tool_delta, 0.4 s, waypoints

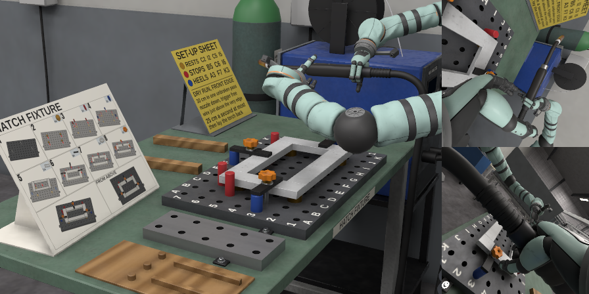R 389 440 1875, -19 95 -26, -49 -32 -81, 0, tips 14 17 106, 16 24 78, 4 24 73. L 241 359 1716, 60 -42 68, -4 -86 -50, 70, tips 13 2 105, 20 -80 105, 6 -81 105. Base. Camera 623, 0 32 95, 100 0 0

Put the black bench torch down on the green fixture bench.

R481418496530507498500t501509499i499494492m500496491 L494509498502495503499t500500500i500501500m500501500 B500500500
